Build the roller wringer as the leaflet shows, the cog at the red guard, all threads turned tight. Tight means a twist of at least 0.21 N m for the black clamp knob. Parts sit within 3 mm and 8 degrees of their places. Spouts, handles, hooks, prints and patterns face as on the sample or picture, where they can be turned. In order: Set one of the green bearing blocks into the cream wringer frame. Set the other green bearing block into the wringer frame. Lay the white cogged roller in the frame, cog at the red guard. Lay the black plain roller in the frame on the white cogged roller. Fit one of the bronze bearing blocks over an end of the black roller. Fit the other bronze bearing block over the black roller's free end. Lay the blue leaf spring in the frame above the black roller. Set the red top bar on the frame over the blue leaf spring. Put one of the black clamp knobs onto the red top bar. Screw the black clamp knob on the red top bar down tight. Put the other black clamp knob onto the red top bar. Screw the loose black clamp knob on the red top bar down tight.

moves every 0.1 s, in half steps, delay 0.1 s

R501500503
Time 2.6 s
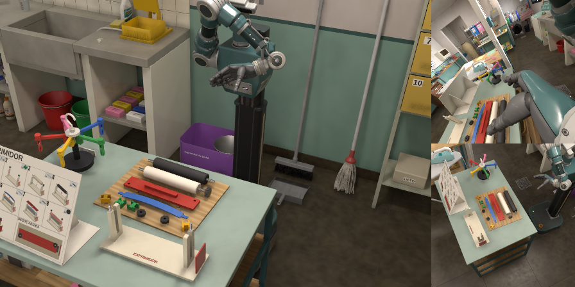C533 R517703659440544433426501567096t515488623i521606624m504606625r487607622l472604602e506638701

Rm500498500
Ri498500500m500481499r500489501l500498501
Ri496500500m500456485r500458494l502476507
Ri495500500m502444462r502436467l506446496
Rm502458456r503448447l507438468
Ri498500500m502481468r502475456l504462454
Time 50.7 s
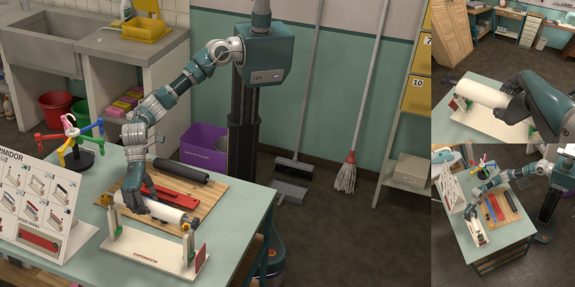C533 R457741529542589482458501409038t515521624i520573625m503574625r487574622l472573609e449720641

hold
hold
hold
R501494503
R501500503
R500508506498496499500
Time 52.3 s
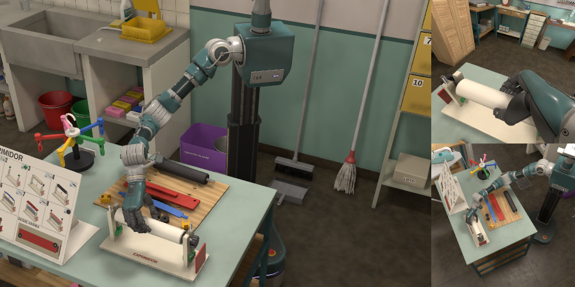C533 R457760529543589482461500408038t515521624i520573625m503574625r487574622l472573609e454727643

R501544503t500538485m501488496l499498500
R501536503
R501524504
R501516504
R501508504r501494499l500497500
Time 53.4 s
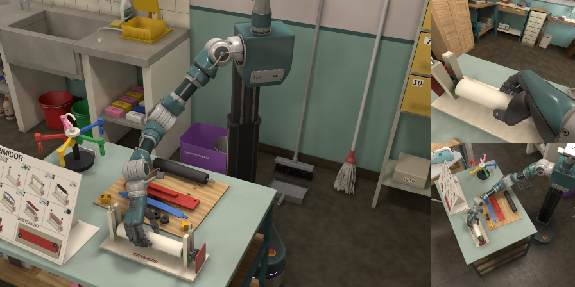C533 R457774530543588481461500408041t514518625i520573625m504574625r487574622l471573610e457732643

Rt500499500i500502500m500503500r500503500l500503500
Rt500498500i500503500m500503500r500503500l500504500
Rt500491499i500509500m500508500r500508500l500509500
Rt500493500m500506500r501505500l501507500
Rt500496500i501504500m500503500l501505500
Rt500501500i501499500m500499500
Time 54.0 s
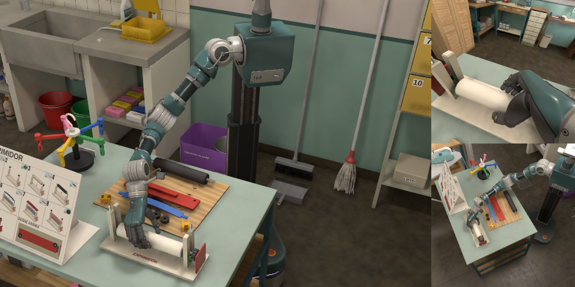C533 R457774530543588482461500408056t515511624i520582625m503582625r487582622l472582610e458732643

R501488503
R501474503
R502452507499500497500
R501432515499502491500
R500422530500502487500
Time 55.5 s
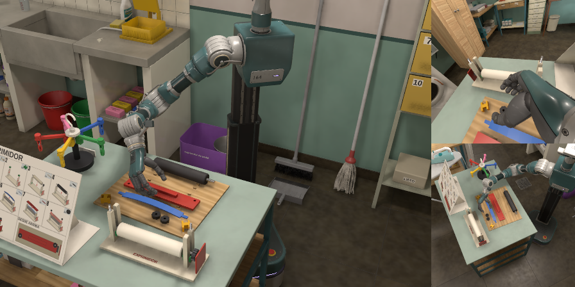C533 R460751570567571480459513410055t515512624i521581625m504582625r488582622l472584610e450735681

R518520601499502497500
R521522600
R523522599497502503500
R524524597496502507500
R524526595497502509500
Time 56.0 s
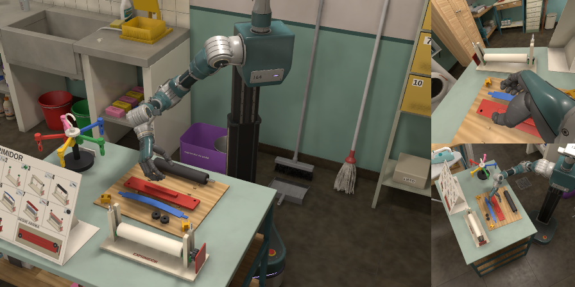C533 R465756597568570477457512410055t515512624i521581625m504582625r488582622l472584610e463739708

R527528594497502509500
R527530594496502511500
R529534588496502511500
R530538580496502511500
R524538561497502509500
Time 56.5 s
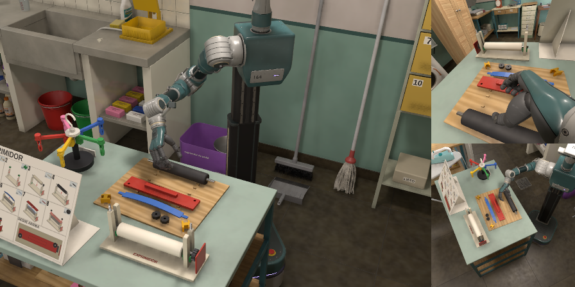C533 R471763623559576472454503411055t515512624i521581625m504582625r488582622l472584610e486735733

R514536534
R506526513499500502500
R503512503
hold
hold
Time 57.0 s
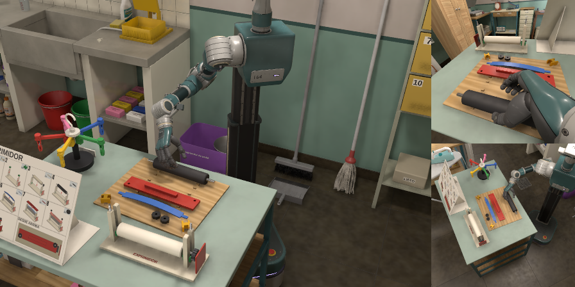C533 R474771633556578470454499411055t515512624i521581625m504582625r488582622l472584610e497732740

hold
R506512496501502503500
R506526494e494500500
R506534494501500503500e482492504
R503536497e487496502
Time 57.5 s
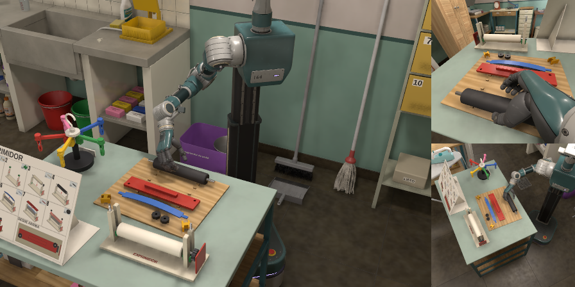C533 R475775632555578470453499412055t515512624i521581625m504582625r488582622l472584610e497733740

R503532499e499504496
R504526499e504506495
R504514499
R503506499
hold
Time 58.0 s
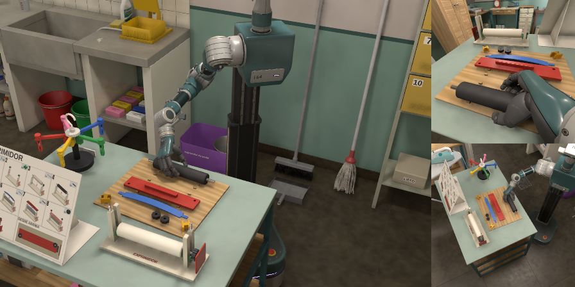C533 R475781632554579471453499412055t515512624i521581625m504582625r488582622l472584610e496733740

hold
R501496498t500503500i500497500m500497500r500497500l500499500
R498494499t500505500i500495500m500495500r500495500l500497500
Rt500505500i500495500r500495500
Rt500504500i500495500m500495500r500495500l500497499
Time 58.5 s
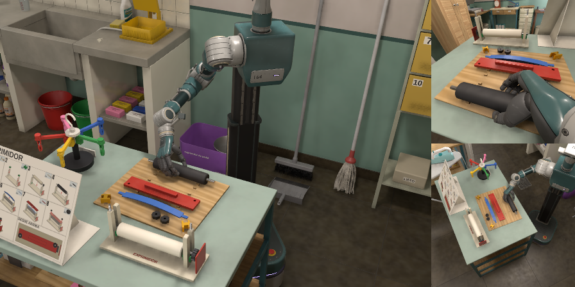C533 R474781632554579471453499412048t515515624i521578625m504578625r488578622l473582610e496732740

Rt500504500i500495500m500495500r500495500l500497499
Rt500504500i500495500m501500500r500495500l500496500
Rt500499500i500500499r500494500l500494500
Rt501513498i500493499m500496499r500498499l500493500
Rt503528493i499485497m500491498r500496499
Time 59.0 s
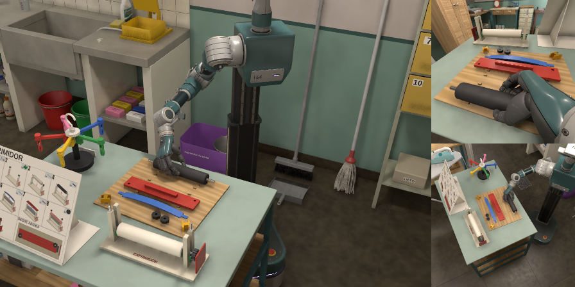C533 R474781632554579471453499412044t515517624i521575625m504576625r488573622l473575609e496732740

Rt504539487i499479495m500488497r500494498
Ri499479494l500497500
Rt503538487i499477494m500487497
Rm501487496
Rl501497500
Rt503538486m501487496
R504496501
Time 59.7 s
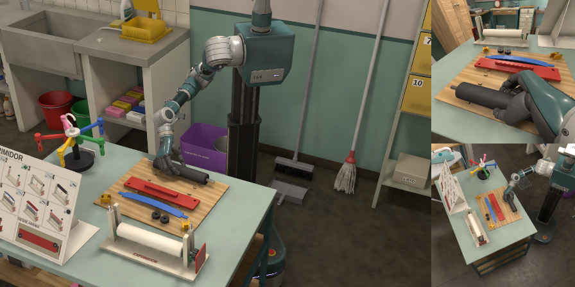C533 R474781632554579471454499411039t515520624i521573625m504575625r487573622l472573609e496732740

R504484501
R503468499
R500458494
R496452486
R490456467
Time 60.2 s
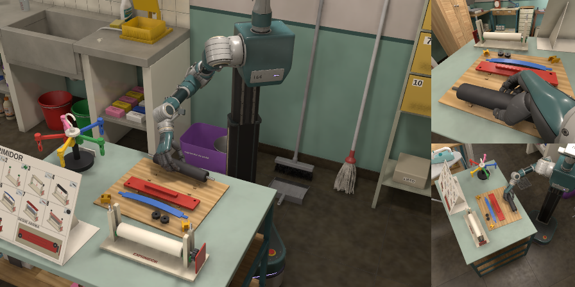C533 R474775631554579471453500412039t515520624i521572626m504574625r487572621l472572609e495731741

R485460444500498500500
R482462422503498499500
R481460409503498499500
R480460404503498499500
R480462404503498499500
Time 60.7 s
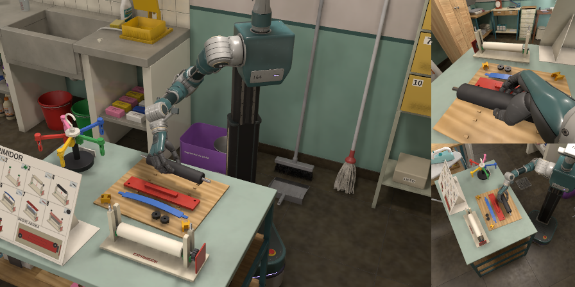C533 R469765613555579473454501411039t515520624i521572626m504574625r487572621l472572609e479736729

R482462405501498498500
R482462405501498498500
R481462407
R481462407
R484462406
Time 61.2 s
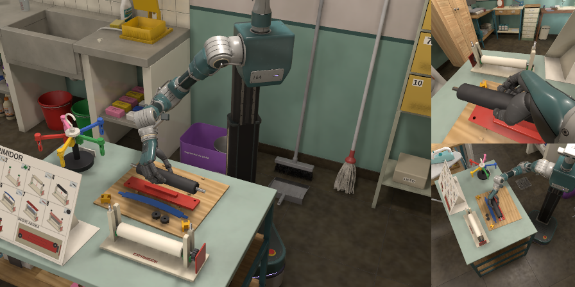C533 R464756587557578475456504410038t515520624i521572626m504574625r487572621l472572609e461739703

R484464406499498502500t502539486i500479494
R483464408497498501500
R483464408
R486464406497500501500
R488464407496498501500
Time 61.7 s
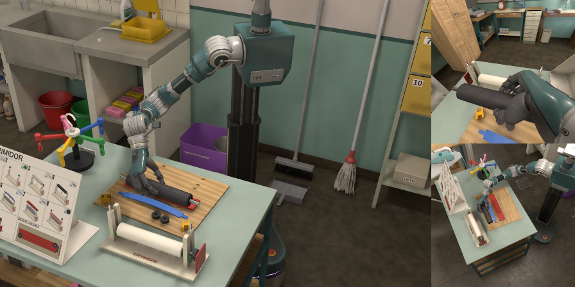C533 R459748560557578476457503410038t515520624i521572626m504574625r487572621l473572609e450735676

R488466407495498502500
R488468407495500502500
R489472416495500502500
R492480430
R498494455
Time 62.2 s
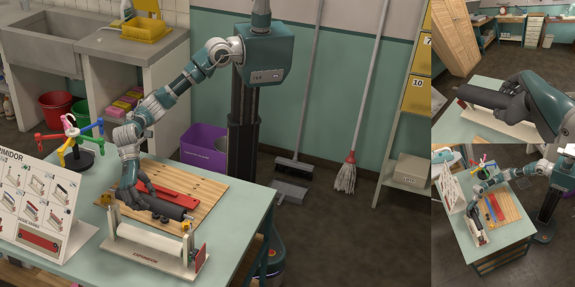C533 R455742535557578474459500409038t515520624i521572626m504574625r487572621l473572609e448726652

R503502478497498501500
R504504495
R501498503498500499500
hold
R503494503
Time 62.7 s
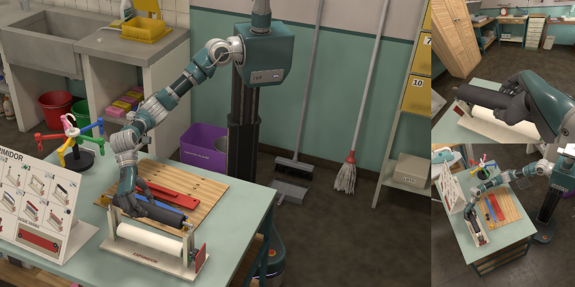C533 R455743530557578474459499409038t515520624i521572626m504574625r487572621l473572609e450725645

R503494503
R502504507497500497500
R501516509496500494500
R501522509498500495500
R500524506
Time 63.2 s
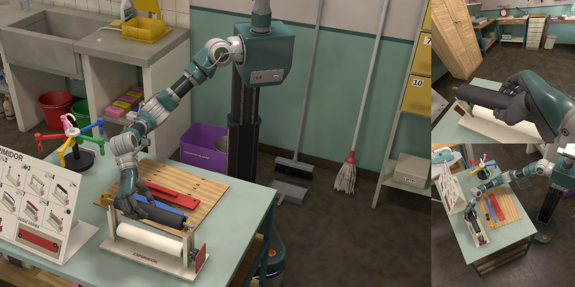C533 R455746530559576473459499409038t515520624i521572626m504574625r487572621l473572609e451726646

R501526504499500497500
R502528505t502539485r501496500l500498500
R502530505
R501534504
R501536503r501494499
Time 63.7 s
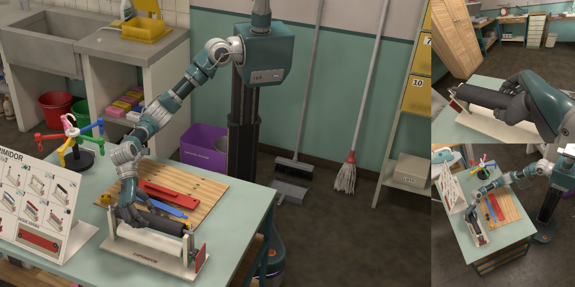C533 R455755531560575472459499409038t514520624i521572626m504574625r487573622l472572609e454730647

R503534503
R503524503
R502516505
R501504504
hold
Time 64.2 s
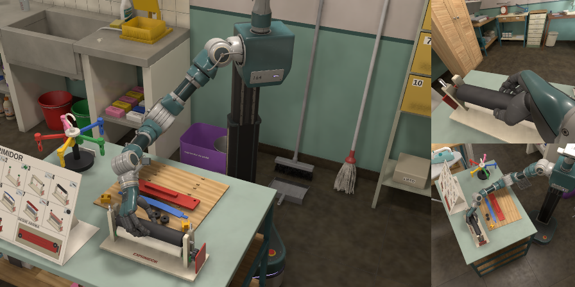C533 R455763530560575472459499409038t514520624i521572626m504574625r488572622l472572609e456733647

hold
R503502503t501530491i499484496m500491498r501496499l500498500
Rt500511498i500495499m500497499r500499500l500499500
Rt500499500i500501500m500501500r500501500l500501500
Rt500499500i500501500r500502500l500502500
Rt499499500i500502500m500502500r500502500l500503500
Rt499499500i500502500m500503500r500503500l500503500
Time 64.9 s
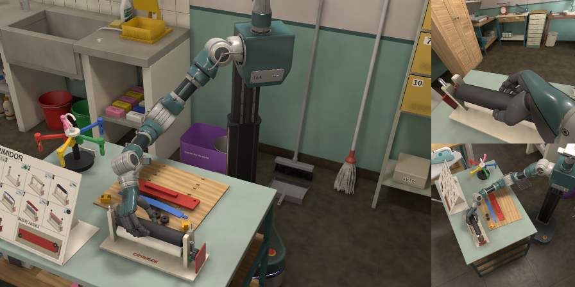C533 R455763530560575472459499409043t515517625i522574626m504575625r488573622l473573609e457733646

Rt499494500i500505500m500506500r500505500l500507500
Rt500490499i500509500m500509500r500509500l500508500
Rt500493500i499506500m500505500r500507500
Rt501498500m500501500l500505500
R501494503
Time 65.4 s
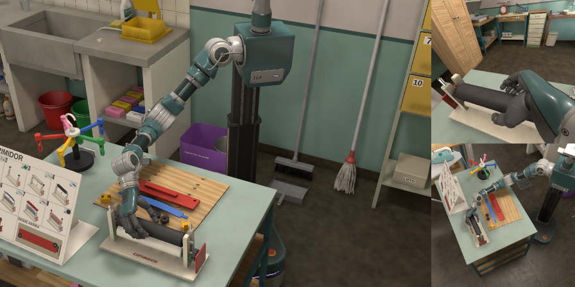C533 R455764531560575472459499409059t514509624i522582626m504584626r488582622l473582609e457733646

R501484503t500502500
R501472503
R501458504500502500500t500501500
R501450504
R502456505
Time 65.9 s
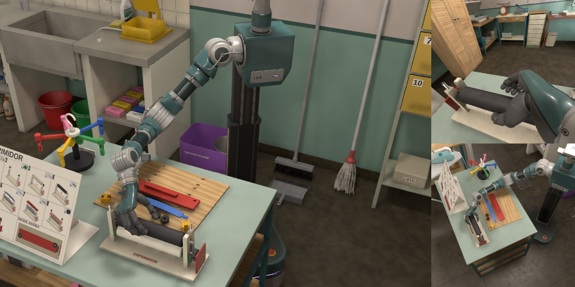C533 R455758530560575472459499409057t515511624i521582626m504583626r488583622l473585609e455731647

R503468503
R501482503
R501494503500498500500
hold
hold
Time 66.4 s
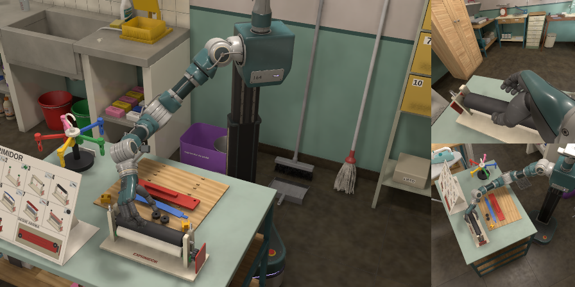C533 R455752531560575472459499409057t515511624i521582626m504583626r488583622l473585609e453729646

hold
hold
R503496503
R502496505
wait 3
Ri500501500m500499499
Rt500495501i499507501m500488496r500494498l500499500
Rt500486500i497515500m501470480r500476489l502482499
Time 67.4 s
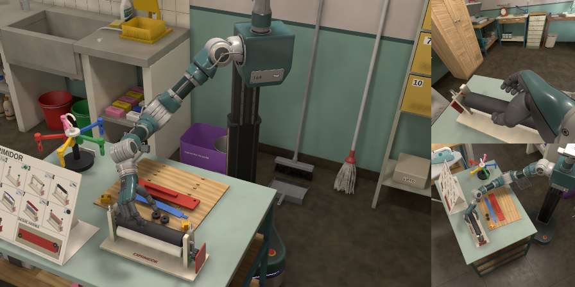C533 R455752531560575472459499409057t515511624i521582626m504582625r488583622l473585609e453729647

Rt500480499i495517499m502465462r502459465l505462485
Rt500482498i495516497m502475459r502465451l506456461
Ri497509498m501490470l504473456
Rr501497481l501493468
Rm500499494l500501486
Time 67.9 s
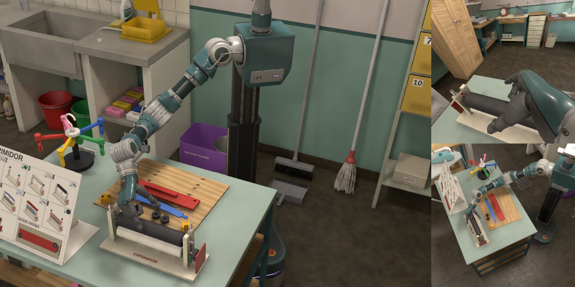C533 R455752531560575472459499409071t515489623i515605624m506544580r490540574l479538575e453729647

Rm500500498r500500498l500501496
R504494506500504500500t500505501i500495501r500501496l500500497
R509486510502508501500t500511501i500490501
R519480519504514501500t500512501i500488501
R532478530506522502500t500513500i500491499
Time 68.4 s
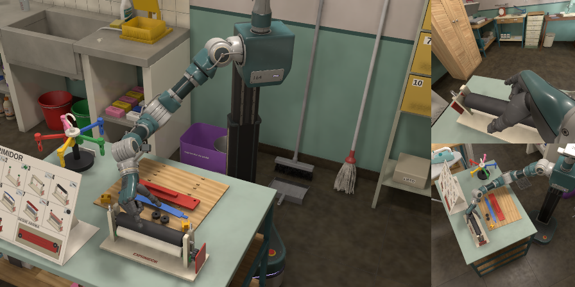C533 R456751531559575471456500410064t515493624i515599626m506543575r490540567l478539560e453729648

R545482541508526501500t500512500i500490500
R553490548509528499500t500513500i500488500
R555498550509530499500t500513500i500487500
R554506552506530500500t500511500i500489500
R551514554504530499500t501509499i501492499m500500499r500500499
